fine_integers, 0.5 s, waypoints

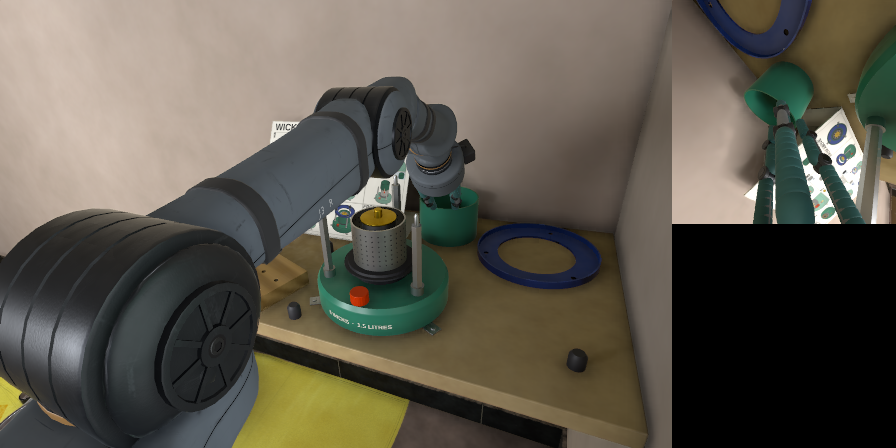R 932 49 132, 69 7 -72, -71 -14 -69, 39. Base. Camera 117 -145 523, 77 45 -46, 45 -89 -11
93243,4899,13181,-19085,16188,-7036,3874,0,0,0

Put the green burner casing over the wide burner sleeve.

93859,5104,9491,-18084,16527,-7141,3872,-3,25,0
